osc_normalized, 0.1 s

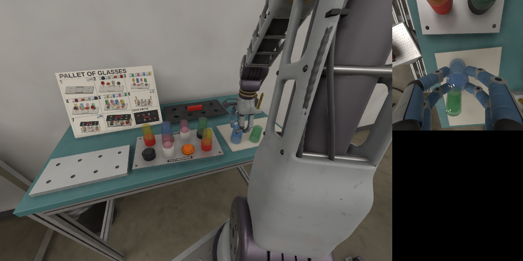R 629 -267 78, 0 0 -100, 95 -32 0, 27, tips 19 -22 146, 18 22 146, -18 21 146, -18 -21 146. Base. Camera 300 146 467, 66 -39 -64, -51 -86 0

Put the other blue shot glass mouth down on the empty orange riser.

[0.000, 0.000, 0.006, 0.000, 0.000, 0.000, 0.88, 0.000, 0.074, -0.035, 0.000, -0.102, -0.059, 0.000, -0.102, -0.056, 0.000, 0.102, -0.056, 0.000, 0.000, 0.000]
